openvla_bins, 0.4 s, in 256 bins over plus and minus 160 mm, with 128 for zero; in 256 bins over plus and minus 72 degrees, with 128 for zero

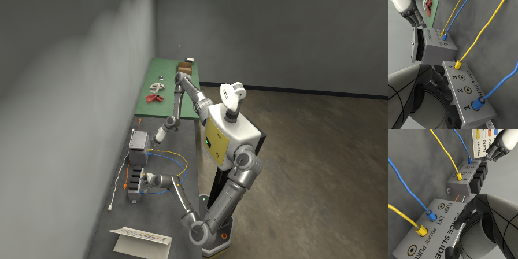R -320 91 1513, -72 27 63, -21 79 -58, 21, tips 15 25 122, 17 77 123, 7 47 79, -11 44 70. L -322 367 1240, -66 68 33, 23 59 -77, 21, tips 16 -25 122, 17 -77 123, 7 -47 79, -11 -44 71. Base. Camera 2108, 10 -75 -65

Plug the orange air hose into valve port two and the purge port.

111 63 151 122 145 149 53 128 128 128 128 128 128 128 128 129 128 128 128 112 115 104 146 118 105 51 128 128 128 128 128 128 128 128 128 128 128 128 128 128 128
